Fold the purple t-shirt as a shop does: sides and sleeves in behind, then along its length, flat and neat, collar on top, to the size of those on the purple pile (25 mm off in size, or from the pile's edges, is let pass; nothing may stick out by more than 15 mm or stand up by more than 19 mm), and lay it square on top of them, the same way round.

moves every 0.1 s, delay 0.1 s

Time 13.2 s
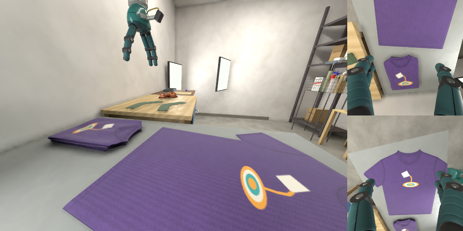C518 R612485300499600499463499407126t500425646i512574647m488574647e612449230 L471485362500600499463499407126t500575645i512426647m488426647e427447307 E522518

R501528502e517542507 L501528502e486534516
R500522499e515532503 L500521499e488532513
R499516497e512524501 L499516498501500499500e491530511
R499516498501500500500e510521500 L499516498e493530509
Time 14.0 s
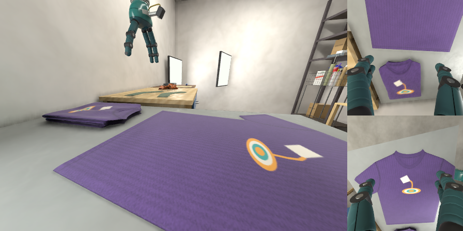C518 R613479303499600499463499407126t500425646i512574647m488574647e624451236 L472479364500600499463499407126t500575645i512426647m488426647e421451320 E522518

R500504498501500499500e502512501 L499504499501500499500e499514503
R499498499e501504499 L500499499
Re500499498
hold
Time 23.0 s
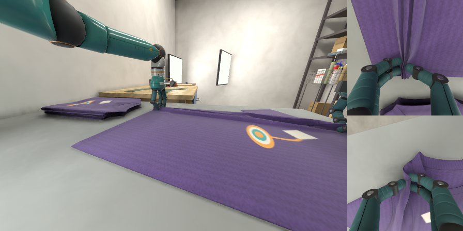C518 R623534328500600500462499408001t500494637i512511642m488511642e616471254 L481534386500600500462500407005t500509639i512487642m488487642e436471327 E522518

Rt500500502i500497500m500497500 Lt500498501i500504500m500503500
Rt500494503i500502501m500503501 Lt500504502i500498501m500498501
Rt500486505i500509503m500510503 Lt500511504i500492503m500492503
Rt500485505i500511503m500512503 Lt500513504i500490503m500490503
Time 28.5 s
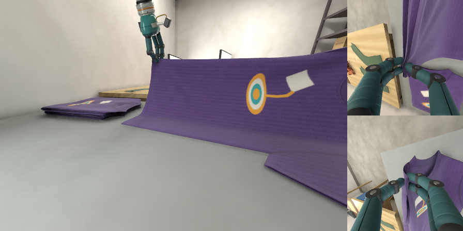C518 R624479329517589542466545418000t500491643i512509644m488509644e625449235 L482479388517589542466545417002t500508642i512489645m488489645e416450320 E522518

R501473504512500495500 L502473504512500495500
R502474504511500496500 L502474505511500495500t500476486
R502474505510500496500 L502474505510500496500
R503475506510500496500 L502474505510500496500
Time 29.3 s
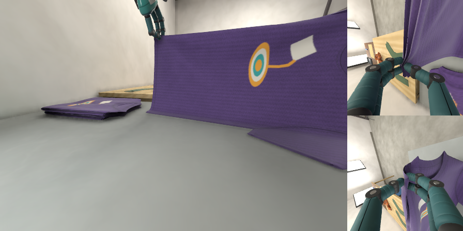C518 R626456335527569567473572436000t500491643i512509644m488508644e627445229 L484456393527569567474573436001t500506641i512489646m488489646e410445316 E522518

R505475510510500496500 L504476510509500496500
R505476511509500496500 L505476511510500496500m500524487
R505477512509500496500 L505476512510500496500t500477486
R505476513510500496500 L505476513509500496500m500524487
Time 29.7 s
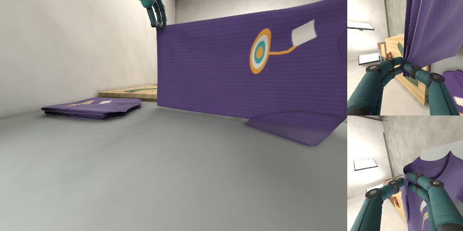C518 R628446339531558576478582447000t500491643i512509644m488508644e626445229 L486446398531557576479582447000t500506641i512489646m488489646e411444316 E522518

R505476513510500496500e497494504 L505476513509501496500
R506477513509500496500 L506477513509500496500i500524487
R505478513509500496500 L505478513509500497500
R505481513508500497500 L505481513508500497500
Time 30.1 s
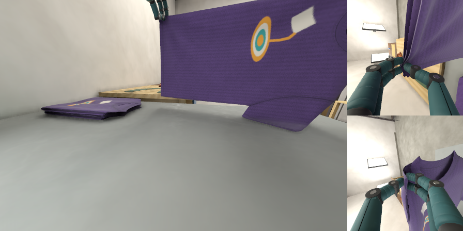C518 R631435345534545583482589458000t500491643i512509644m488508644e625443231 L488435404534545583483589458000t500505641i512489646m488489646e414443317 E522518

R505483512507500497500 L505483512507500497500
R505485510506500497500 L504485510506500498500
R504487508505500498500 L504487508506500498500
R502490507504500498500 L503490506504500498500
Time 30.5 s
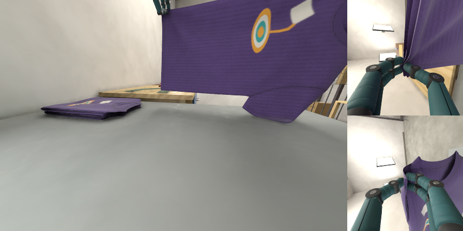C518 R633427350535535587486594468000t500491643i512509644m488508644e623442235 L490427409535534587487594468000t500505641i512489646m488489646e417443319 E522518

R502493505504500498500 L502493506503500499500
R502495504 L501495504502500499500
R502497502 L501497502502500499500
R500498501501500500500
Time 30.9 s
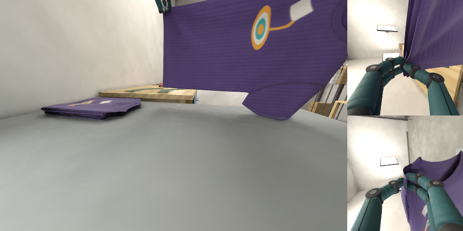C518 R634425352536532588488595471000t500491643i512509644m488508644e623442236 L491425411536531588488595471000t500505641i512489646m488489646e418443319 E522518

hold
hold
hold
hold
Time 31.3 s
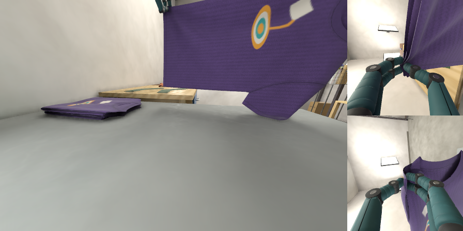C518 R634425352536531588488595472000t500491643i512509644m488508644e623442236 L491425411536530588489595472000t500505641i512489646m488489646e418443319 E522518

hold
hold
hold
hold
hold
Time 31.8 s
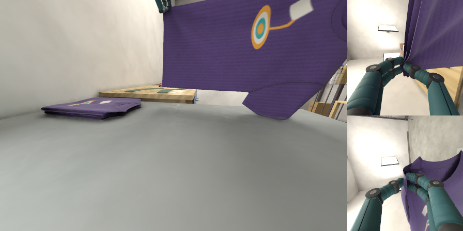C518 R634425352536531588488595472000t500491643i512509644m488508644e623442236 L491425411536530588489595472000t500505641i512489646m488489646e418443319 E522518

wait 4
R500499499 L500499500
R500492498e499498501 L499492499e500493498
R499482497501500499500e498493502 L499482497e501486497
R499473497e496486503 L498472496501500500500e502480496
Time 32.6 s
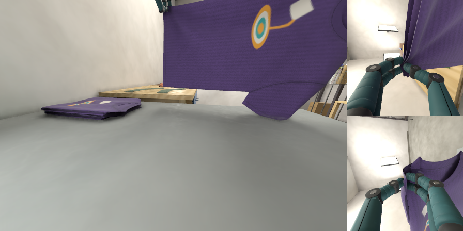C518 R634424352536531588488595471000t500491643i512509644m488508644e623442236 L491424411536531588489595472000t500505641i512489646m488489646e418442319 E522518

R499467497501500500500e494481503 L499467497e503475495
R499471498501500500500e493478501 L499471498501500500500e503474494
R499473498e493476497 L499473498e501472492
R500478498e493478497 L499478499e501474491
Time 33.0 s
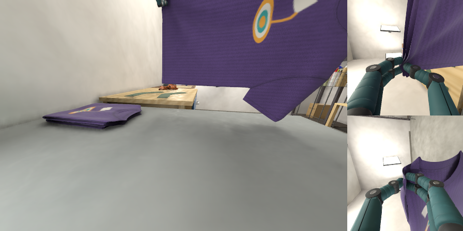C518 R632421349536529589489596473000t500491643i512509644m488508644e620445236 L490420408536529589489596473000t500505641i512489646m488489646e419442315 E522518

R499481499e493481498 L499482499e503479492
R500484499e492483497 L500485499500500500500e503482492
R500482500e489480497 L500482500e504477489
R501484501e486480498 L500484501e508475487
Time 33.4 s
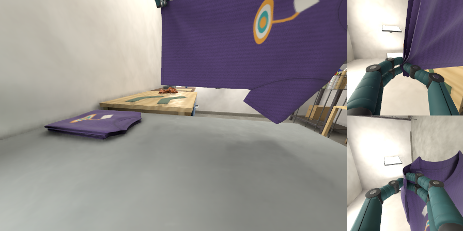C518 R632423347536529589489596473000t500491643i512509644m488508644e615446233 L489423406536529589489596474000t500505641i512489646m488489646e420441309 E522518

R502495504499501500500e483484500 L502496504499500500500e512479486
R503507507498501500500e485493502 L503508507498500501500e512488491
R503513507498500501500e493502504 L502513507498500501500
R502513505 L502512505498500501500
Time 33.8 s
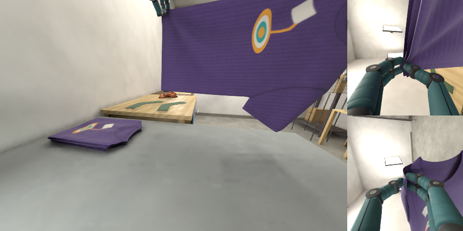C518 R632430348536529588489596473000t500491643i512509644m488508644e609452233 L489430407536529589489596473000t500505641i512489646m488489646e424446305 E522518

hold
hold
L498495497
hold
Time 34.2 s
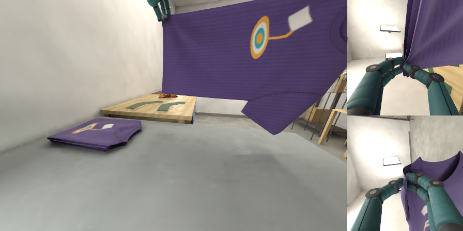C518 R632433349536531588488595471000t500491643i512509644m488508644e609453234 L490433408536531588488595471000t500505641i512489646m488489646e425447305 E522518

hold
hold
B500499501
B501494504
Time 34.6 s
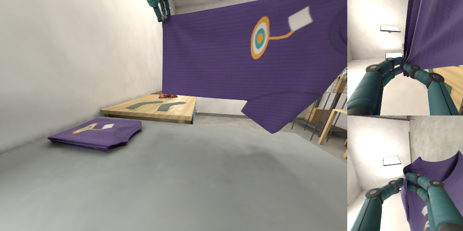C518 R632434350536531588488595471000t500491643i512509644m488508644e609453233 L490434408536531588488595471000t500505641i512489646m488489646e425447305 E522518

B501487510
B502479516
B503473521
B505469524
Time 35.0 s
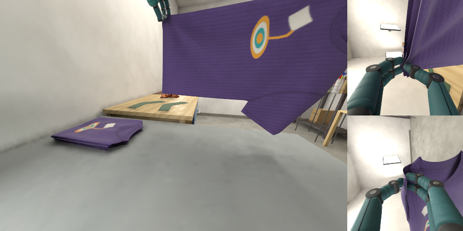C518 R632433350536531588488595471000t500491643i512509644m488508644e609453233 L490433408536531588488595471000t500505641i512489646m488489646e425447305 E522518

B505468525
B504468525
B504470523
B504474520
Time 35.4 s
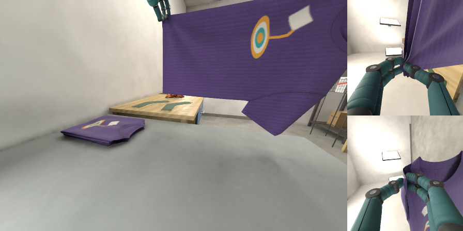C518 R632433350536531588488595471000t500491643i512509644m488508644e610453234 L490433408536531588488595471000t500505641i512489646m488489646e425447304 E522518

B503480516
B501487511
B500494505
hold
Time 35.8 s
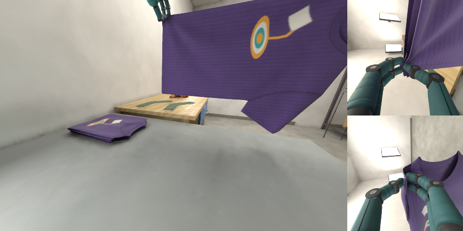C518 R633433349536531588488595471000t500491643i512509644m488508644e609453234 L490433408536531588488595471000t500505641i512489646m488489646e424447305 E522518

hold
hold
hold
hold
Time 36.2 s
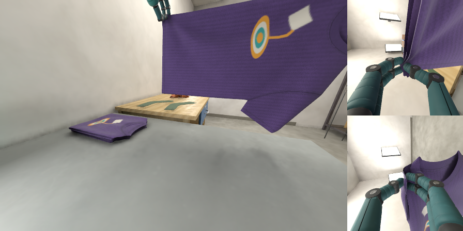C518 R632433349536531588488595471000t500491643i512509644m488508644e609453233 L490433408536531588488595471000t500505641i512489646m488489646e425447305 E522518

hold
hold
hold
hold
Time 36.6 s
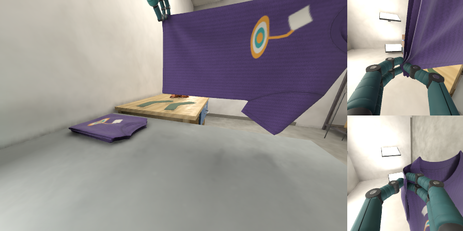C518 R632433349536531588488595471000t500491643i512509644m488508644e609453234 L490433408536531588488595471000t500505641i512489646m488489646e425447305 E522518

R500500500 L500500500
hold
hold
hold
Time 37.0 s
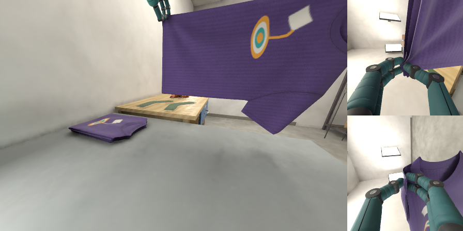C518 R632433349536531588488595472000t500491643i512509644m488508644e609453234 L490433408536531588488595471000t500505641i512489646m488489646e425447305 E522518

E493501
E472503
E444505
E423507
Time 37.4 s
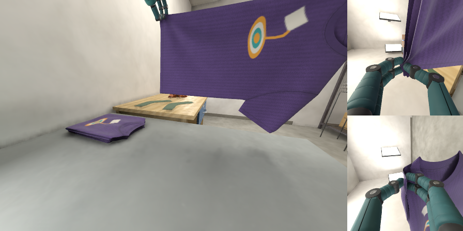C519 R625433357531531590490595471000t500491643i512509644m488508644e608453240 L479433407531531590490595471000t500505641i512489646m488489646e420447301 E519518

E421507
E442505
hold
hold
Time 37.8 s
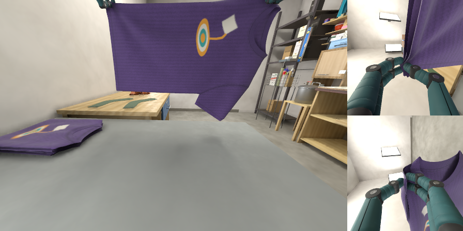C520 R584432387504531595498595469000t500491643i512509644m488508644e600452270 L430432394504531595498595469000t500505641i512489646m488489646e403446276 E502520

hold
hold
hold
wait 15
R500502500 L500502499
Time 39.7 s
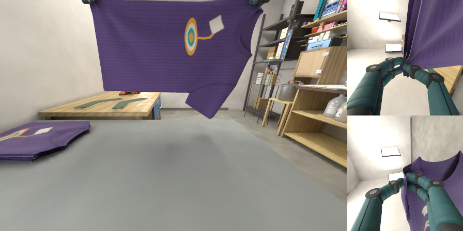C520 R577432390500531595499595469000t500491643i512509644m488508644e598452274 L422432391500531595500595469000t500505641i512489646m488489646e401446271 E500520

R500505499 L500505498
R501509498499500500500 L500509497499500500500
R501513497 L499512496
R500518495499500500500 L500517494499500500500
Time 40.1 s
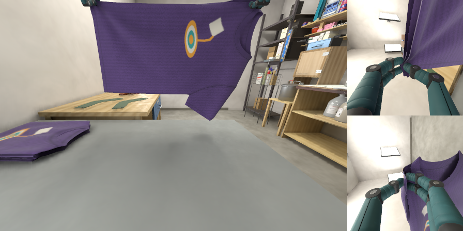C520 R577436390500532595499595468000t500491643i512509644m488508644e600454274 L422436390500532595500595468000t500505641i512489646m488489646e398447270 E500520

R500521493498499500500 L500522491498500500500
R500523488497499500500 L500523487497499500500
R501524483496500500500 L500524483496499500500
R500523478496500500500 L500523477496500500500
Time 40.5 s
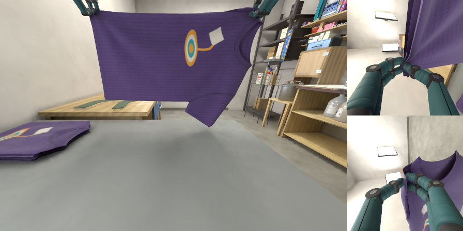C520 R577444386500535594500594465000t500492643i512509644m488508644e605458271 L422444386499534594500594466000t500505641i512489646m488489646e394450268 E500520

R500522474495500500500 L499523473495500500500
R500522472495499500500 L500521471494500500500
R501522473495499500500 L500521471494500500500
R501523474494500500500 L500522472495500500500
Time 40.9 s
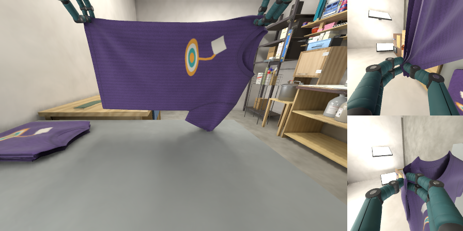C520 R577454375499541591500591459000t500492643i512509644m488508644e613461265 L423454374499541591500591459000t500505641i512489646m488489646e386452262 E500520

R501522475494500500500 L500523474495500500500
R500523475494500500500 L500523474494500499500
R500523475495500500500 L500523474494500499500
R500523475495499500500 L500523474494500500500
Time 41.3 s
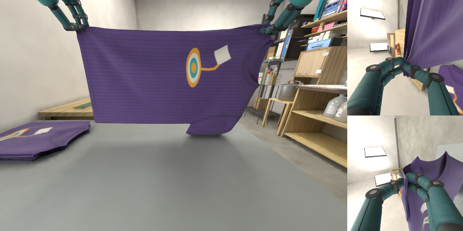C520 R577466363500549587500587451000t500492643i512509644m488508644e621463257 L423466361499549587501587451000t500505641i512489646m488489646e378454253 E500520

R501523475495499500500 L500523474494500500500
R501523475494500500500 L500522474495500500500
R500523475494500500500 L500523474495500500500
R500523476494500500500 L500523475494500500500
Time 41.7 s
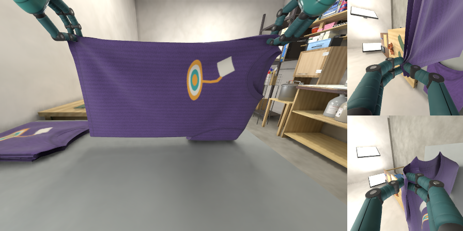C520 R577476352499555583500583445000t500492643i512509644m488508644e626464250 L423476350499555584501584445000t500505641i512489646m488489646e373454247 E500520

R501524475494500500500 L500524475494500500500
R501523475494499500500 L501523475494500500500m500524487
R500522475494499500500 L501523474494500500500
R500523475494500500500 L500523474494500500500
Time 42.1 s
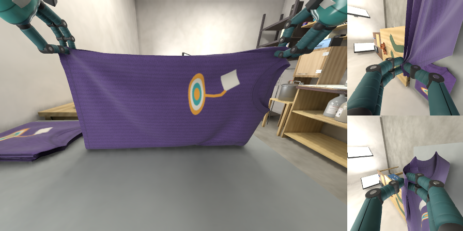C520 R577486341499562579501579438000t500492643i512509644m488508644e630464244 L423486339499562579501579438000t500505641i512489646m488490646e370455242 E500520

R500523475494500500500 L499523475493500500500
R500523474494500500500 L500523475493500500500
R501523475493500500500 L500523475494500500500
R501523475493500500500 L501523475494500500500m500524487
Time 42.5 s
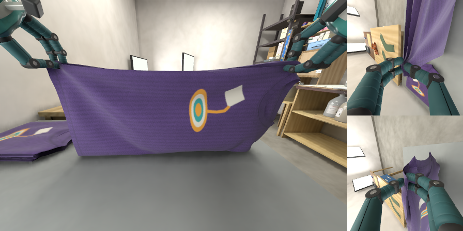C520 R577495331499567574501574433000t500492643i512509644m488508644e632463239 L423495329499568573501573432000t500506641i512489646m488490646e368455238 E500520

R500522476494500500500 L500522476494500499500
R500520478495500500500 L500520479494500499500
R500517482495500500500 L500517482495500500500
R501514485496500500500 L500513486496500500500
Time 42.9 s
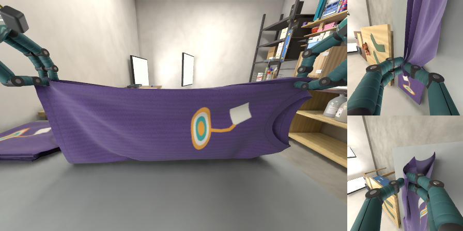C520 R577505321499574567501567426000t500492643i512509645m488509645e635462233 L423505319499574567501567426000t500506641i512489646m488490646e366455233 E500520

R501510489497500500500 L500510489496500500500
R501506493498500500500 L500507492
R500504495498500500500 L500505495
L500502498
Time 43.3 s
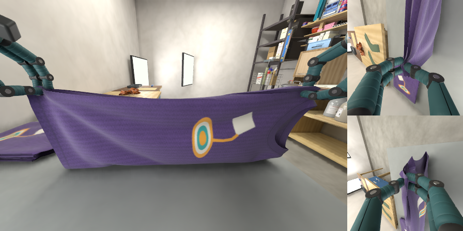C520 R577508317499576565501565424000t500492643i512509645m488509645e635462231 L423508315499576565501565424000t500506641i512489646m488490646e365456232 E500520

L500500500499500500500
hold
hold
hold
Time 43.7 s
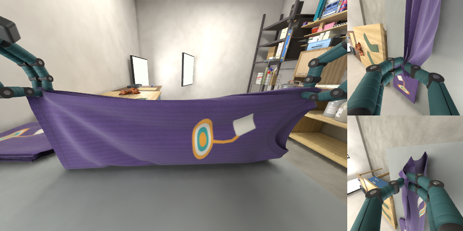C520 R577509317499577564501564423000t500492643i512509645m488509645e635462231 L423509315499577564501564423000t500506641i512489646m488490646e365456232 E500520

hold
R500500500
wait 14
R500501498499500500500 L500501498499500500500
R500504496498500500500 L500504495498500500500
R500507492496500500500 L500507492496500500500
R500511488493500500500 L499511488494500500500
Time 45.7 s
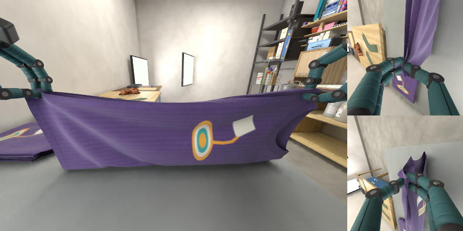C520 R577510316499578563501563422000t500492643i512509645m488509645e635462231 L423510313499578563501563422000t500506641i512489646m488490646e365456231 E500520

R500515484491500499500 L499515484491500500500e501496499
R500518480489500500500m500479489 L500518480489500500500t500477485
R501520477488500500500 L501520478488500500500
R501522477488500500500 L500522476488500500500
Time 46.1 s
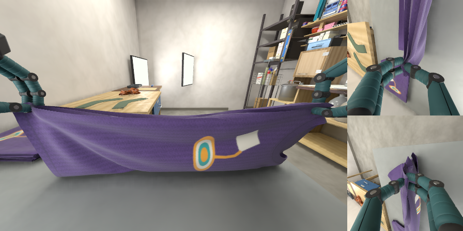C520 R578518307499587549501549413000t500492642i512509645m488509645e636462230 L423518305499587550501550413000t500506642i512489646m488490646e365455231 E500520

R500523476488500500500 L500523476488500500500
R500522476489500500500 L500523477488500500500
R500522477489500500500 L501523477488500500500
R501523477489500500500 L501522477489500500500
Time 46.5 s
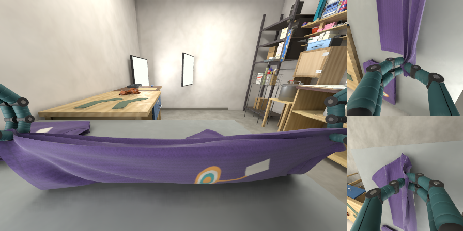C520 R578527298499593537501537407000t500492642i512509645m488509645e636463230 L424527296499593536501536407000t500506642i512490646m488490645e365456231 E500520

R500523476489500500500 L500523476489500500500
R500523476489500499500 L500523476490500500500
R500522477490500499500 L500523477490500500500
R501523478490500500500 L500523478489500500500
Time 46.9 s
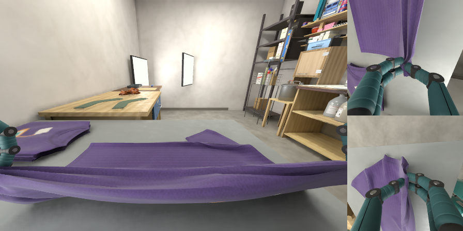C520 R578538286500598520501519402000t500492642i512509645m488509645e636467230 L424538284500598520501520402000t500507642i512490645m488491645e365460232 E500520

R501524478489500500500 L500523478489500500500
R500524478488500500500t500525484e500508504 L500524478489500499500
R500523477489500500500e499507504 L500524477489500499500m500523488
R500523478491500500500 L500523477490500500500
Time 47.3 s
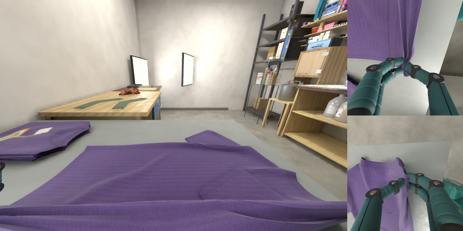C520 R578548276500600503501503400000t500492642i512509645m488509645e636470231 L424548274500600504501504400000t500507642i512490645m488491645e365464234 E500520

R500524476493500500500 L500523477492500500500
R500522477495500500500 L501523477495500500500t500475484
R500521476497500500500 L501522476497500500500
R500519477 L500520477
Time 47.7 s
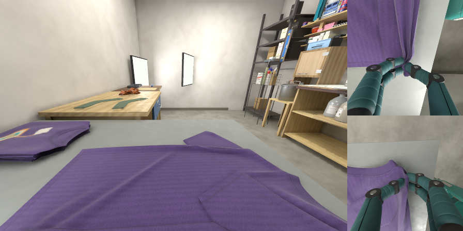C520 R578557267500600496501496400000t500492642i512509645m488509645e636473231 L424557265500600495501495400000t500507643i512490645m488491645e365468235 E500520

R500516481 L500516481i500523488
R501512485 L500512485
R500508490 L500508490
R500505494 L500504494
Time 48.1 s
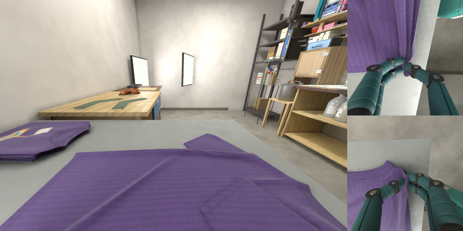C520 R578564259500600495501495400000t500492642i512509645m488509645e637475228 L424564257500600495502495400000t500507643i512491645m488491645e364471233 E500520

R500502497499500500500 L500502497
hold
hold
hold
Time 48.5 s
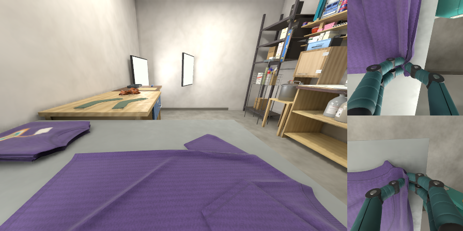C520 R578564258500600495501495400000t500492642i512509645m488509645e637476228 L424564256500600495502495400000t500507643i512491645m488491645e364472232 E500520

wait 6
R500500499t500524485i500479489m500480489 L500500498t500476485i500522489m500522489
R500500497t500515492i500487494m500488494 L500500497499500500500t500485492i500514494m500513494
R500500496499500500500t500498501i500501500m500502500 L500500497t500502500i500499500m500498500
R500500497t500490503i500508502m500508502 L500500497499500500500t500509502i500494501m500493501
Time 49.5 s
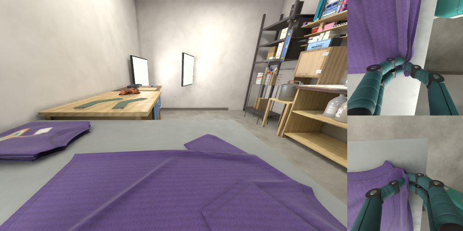C520 R578564258500600494501494400000t500492642i512510645m488509645e638476227 L424564256500600494502494400000t500508643i512490645m488491645e364471232 E500520

R500500497499500500500t500483504i500514502m500514502 L500500497t500516502i500487501m500486501
R500500497499500500500t500487503i500509502m500509502 L500500497499500500500t500511502i500492501m500491501
R500500497499500500500t500489501i500510501m500510501 L500500497t500513501i500488501m500489501
R500500497499500500500t500497500i500503500m500503500 L500500497499500500500t500504500i500496500m500496500
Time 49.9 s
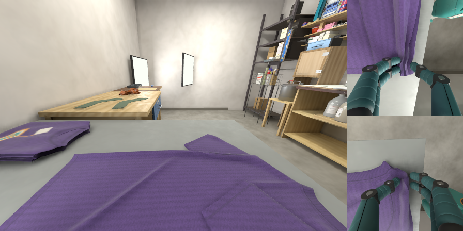C520 R578564257500600493501493400024t500479646i512520647m488520647e638476227 L424564255500600493502493400023t500521645i512481647m488481646e363471232 E500520

R500499497499500500500t500494499i500507499m500507499 L500499497499500500500t500506500i500493500m500493500
R500499497499500500500t500498499i500503499m500503499 L500499497499500500500t500502500i500496500m500496500
R500500497499500500500t500493500i500507500m500507500 L500500497499500500500t500506500i500493500m500493500e501496502
R500500497499500500500t500497500i500504500m500504500 L500500497t500503500i500496500m500496500e501497502
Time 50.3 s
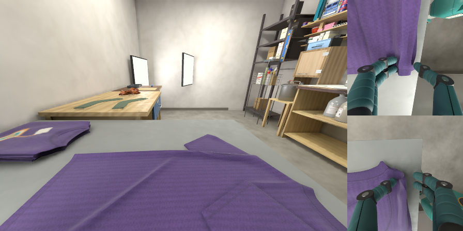C520 R578564255500600492501492400036t500473645i512526646m488525646e638475227 L424564253500600492502492400036t500528646i512474647m488474647e363471232 E500520

R500500497499500500500t500493500i500507500m500508500 L500500498499500500500t500507500i500493500m500493500
R500500497499500500500t500496500i500504500m500504500 L500500497t500503500i500497500m500496500
R500499498499500500500t500493500i500507500m500507500 L500499498499500500500t500507500i500493500m500493500
R500500497t500496500i500504500m500504500 L500500497t500503500i500497500m500496500
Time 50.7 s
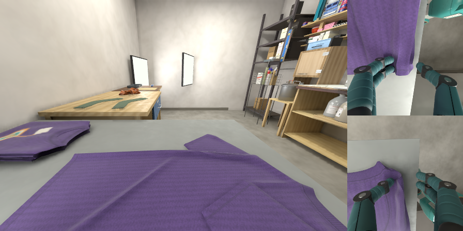C520 R578564254500600490501490401049t500467645i512532647m488532647e638475227 L424564252500600490502490400049t500534646i512468647m488468647e364470232 E500520

R500500497499500500500t500493500i500507500m500507500 L500500497499500500500t500507500i500493500m500493500
R500500497t500496500i500504500m500504500 L500500497499500500500t500503500i500496500m500497500
R500500497499500500500t500493500i500507500m500507500 L500500497499500500500t500507500i500493500m500493500
R500500497 L500500497499500500500
